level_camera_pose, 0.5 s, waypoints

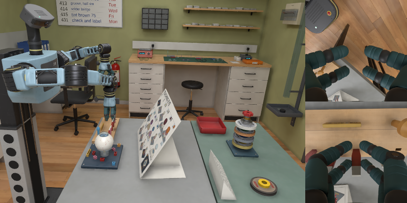R -227 567 1250, 0 100 0, 1 0 100, 10, tips 19 -14 131, 19 13 131, -19 15 132, -19 -15 132. L -310 437 1575, 0 100 0, 66 0 75, 20, tips 19 18 109, 19 -18 109, -19 -18 109, -19 18 109. Base. Camera 638, 1 34 94, 100 -3 0
R443642563500600500501500600010t500500500i500500500m500500500r500500500 L423609644500600500566500575020t500500500i500500500m500500500r500500500 B500500500

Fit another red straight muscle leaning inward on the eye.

R444627562500600500521500598011m500495498r500504498 L423609643500600500566500575020t500499500r500499500
